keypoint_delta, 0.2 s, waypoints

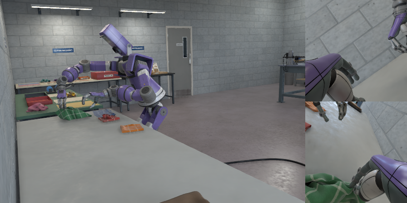R -696 358 1878, 0 100 0, 17 0 -98, 0, tips 13 50 121, 24 55 125, 3 58 125, -12 51 122. L -483 323 1740, -58 77 -26, 70 64 31, 41, tips 14 -19 124, 21 -75 125, 4 -75 125, -13 -75 121. Base. Camera 1257, -1 18 98, 100 5 0

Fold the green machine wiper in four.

R492509497498500503499500494t506522487i495482492m501491495r500500500 L500500500503503501497497498t500500500i500501500m500501500r500500500
